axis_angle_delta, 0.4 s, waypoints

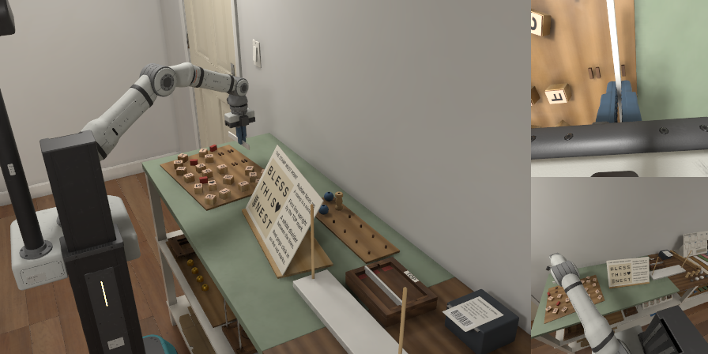R 347 -648 99, 0 -1 -100, 13 -99 1, 5. Base. Camera -1561 25 978, 82 -33 -46, -40 -92 -5

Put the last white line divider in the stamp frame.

position: -14.8 -1.7 7.2; rotation: 0.07 0.10 -0.99 2.1; gripper: 0.0
base: 0.0 0.0 0.0
